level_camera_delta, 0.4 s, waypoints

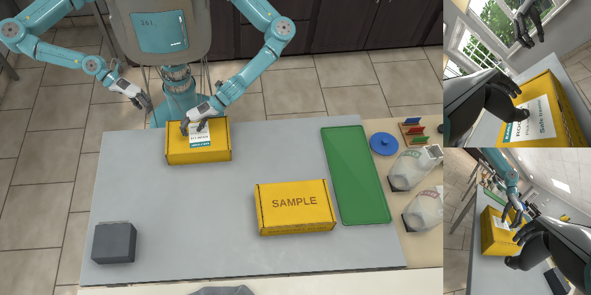R -337 1016 825, 29 94 -19, 79 -34 -51, 37, tips 15 21 124, 21 72 125, 4 72 125. L -163 1065 753, -30 94 -15, 84 34 42, 37, tips 15 -20 124, 21 -72 125, 4 -73 125. Base. Camera 1950, -4 84 53, 100 5 0

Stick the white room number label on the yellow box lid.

R500500500t500500500i500500500 L498514519500500500499t501499500i500500500m500500500 B500500500
